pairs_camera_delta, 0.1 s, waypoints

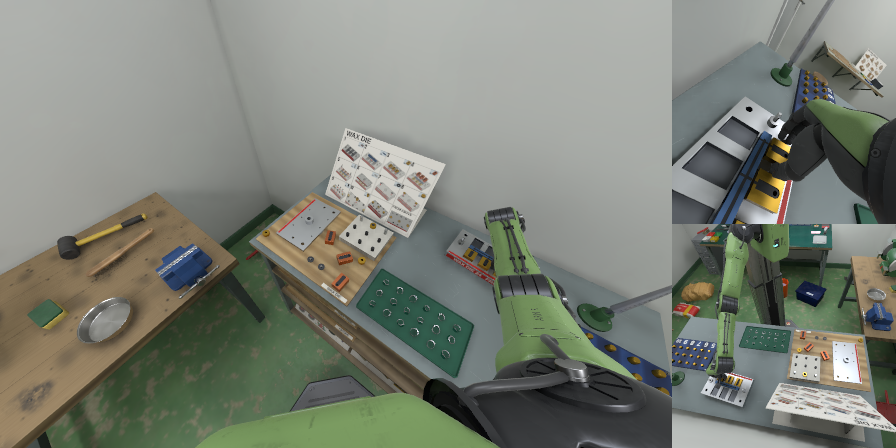R 556 159 746, 1 63 78, 73 53 -44, 40, tips 15 20 124, 23 74 125, 7 74 125, -10 40 66. Base. Camera 722, 0 -64 -77

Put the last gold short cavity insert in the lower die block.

position x=-2 y=-15 z=-16 rotation rx=+0.0 ry=+0.0 rz=-0.1 grip=+1 thumb thumb_x=-1 thumb_y=-2 thumb_z=+0 index index_x=+0 index_y=+0 index_z=+0 middle middle_x=+0 middle_y=-1 middle_z=+0 ring ring_x=+0 ring_y=+0 ring_z=+0
